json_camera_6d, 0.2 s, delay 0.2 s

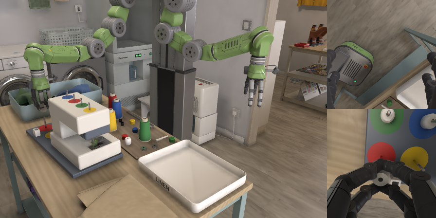R -571 -11 1327, -2 92 39, 79 25 -56, 0, tips 20 -1 146, 18 5 146, -18 0 145, -18 -6 146. L 384 -50 1211, -2 92 39, -14 38 -91, 126, tips 18 74 147, 18 -74 147, -18 -74 147, -18 74 147. Base. Camera 1422, 1 -92 -39
{"right": {"position": [-0.571, -0.011, 1.327], "rotation": [0.613, -0.296, 0.733, 0.790, 0.248, -0.561], "gripper": 0.000, "thumb": [0.020, -0.001, 0.146], "index": [0.018, 0.005, 0.146], "middle": [-0.018, 0.000, 0.145], "ring": [-0.018, -0.006, 0.146]}, "left": {"position": [0.384, -0.050, 1.211], "rotation": [0.990, 0.069, -0.122, -0.139, 0.383, -0.913], "gripper": 0.126, "thumb": [0.018, 0.074, 0.147], "index": [0.018, -0.074, 0.147], "middle": [-0.018, -0.074, 0.147], "ring": [-0.018, 0.074, 0.147]}, "base": [0.000, 0.000, 0.000]}

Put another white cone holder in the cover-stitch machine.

{"right": {"position": [-0.572, -0.008, 1.324], "rotation": [0.612, -0.300, 0.732, 0.790, 0.249, -0.560], "gripper": 0.000, "thumb": [0.019, 0.011, 0.140], "index": [0.018, -0.014, 0.137], "middle": [-0.018, -0.016, 0.136], "ring": [-0.018, 0.013, 0.137]}, "left": {"position": [0.382, -0.046, 1.207], "rotation": [0.990, 0.068, -0.123, -0.140, 0.388, -0.911], "gripper": 0.126, "thumb": [0.018, 0.074, 0.147], "index": [0.018, -0.074, 0.147], "middle": [-0.018, -0.074, 0.147], "ring": [-0.018, 0.074, 0.147]}, "base": [0.000, 0.000, 0.000]}
